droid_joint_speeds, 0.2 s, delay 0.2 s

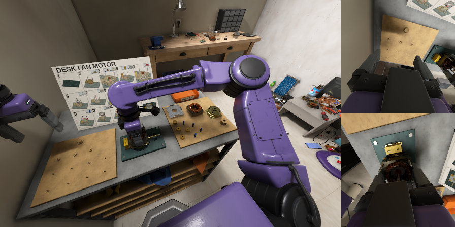R joints 123 20 72 102 -31 -95 17, 425 -9 68, 0 0 -100, 100 -7 0, 73. L joints 170 13 6 97 12 -89 34, 479 269 177, 0 0 -100, 0 -100 0, 94. Torso joints 609. Base. Head -23 46. Camera 126 -31 477, 64 -27 -72, -39 -92 0

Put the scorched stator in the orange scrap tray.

[0.20, -0.04, 0.11, -0.24, 0.39, -0.38, 0.05, 0.34, 0.00, 0.00, 0.00, 0.01, 0.00, 0.01, 0.00, 0.00, 0.002, 0.000, 0.000, 0.00, 0.00, 0.00]
